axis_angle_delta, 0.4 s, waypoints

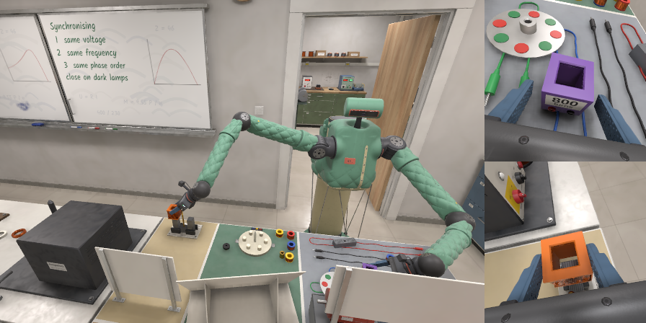R 552 -1088 158, -9 -76 -64, -99 12 0, 57. L 822 -142 35, -22 -79 -57, -96 27 0, 84. Base. Camera 1536 -685 933, -89 -4 -45, -4 100 -1

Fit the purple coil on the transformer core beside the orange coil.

right position: 0.0 0.0 0.1; rotation: -0.99 0.11 0.07 0.1; gripper: 4.7
left position: 0.1 0.0 -0.1; rotation: 0.61 0.79 -0.02 0.1; gripper: 4.4
base: 0.0 0.0 0.0
